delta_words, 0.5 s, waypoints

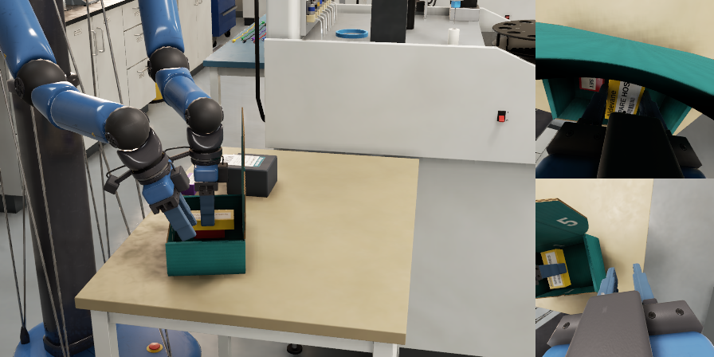R -155 586 1249, 40 91 15, 5 14 -99, 29. L -136 662 1476, 0 100 0, 5 0 -100, 54. Base. Camera 746, 0 37 93, 100 1 0

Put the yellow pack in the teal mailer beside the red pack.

R right 0 tipaway 0 L right 2 down 54 near 1 tipaway 0 open 15 B500501500
